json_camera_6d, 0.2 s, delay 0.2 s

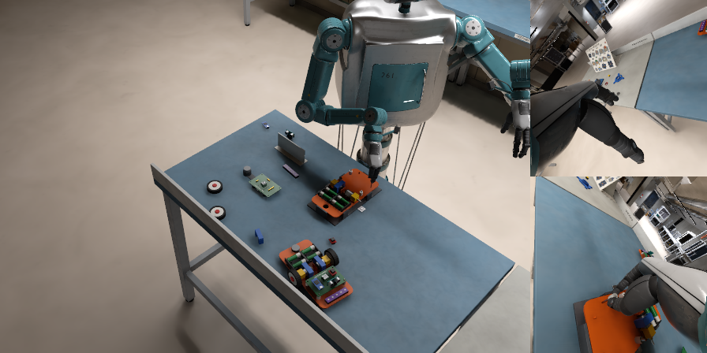R 388 5 1879, 0 75 66, -12 65 -75, 1, tips 15 35 124, 16 57 126, 7 45 63. L 776 -109 1643, 0 72 69, -4 -69 72, 96, tips 15 12 123, 21 -106 124, 4 -106 125. Base. Camera 1389, 0 -72 -69
{"right": {"position": [0.388, 0.005, 1.879], "rotation": [0.992, 0.083, -0.091, -0.123, 0.653, -0.747], "gripper": 0.001, "thumb": [0.015, 0.035, 0.124], "index": [0.016, 0.057, 0.126], "middle": [0.007, 0.045, 0.063]}, "left": {"position": [0.776, -0.109, 1.643], "rotation": [-0.999, 0.033, -0.029, -0.044, -0.692, 0.721], "gripper": 0.096, "thumb": [0.015, 0.012, 0.123], "index": [0.021, -0.106, 0.124], "middle": [0.004, -0.106, 0.125]}, "base": [0.000, 0.000, 0.000]}

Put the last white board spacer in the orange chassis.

{"right": {"position": [0.389, 0.008, 1.882], "rotation": [0.992, 0.084, -0.090, -0.123, 0.660, -0.741], "gripper": 0.000, "thumb": [0.016, 0.042, 0.122], "index": [0.017, 0.050, 0.123], "middle": [0.007, 0.045, 0.063]}, "left": {"position": [0.776, -0.110, 1.643], "rotation": [-0.999, 0.033, -0.030, -0.044, -0.692, 0.721], "gripper": 0.096, "thumb": [0.015, 0.012, 0.123], "index": [0.021, -0.106, 0.124], "middle": [0.004, -0.106, 0.125]}, "base": [0.000, 0.000, 0.000]}
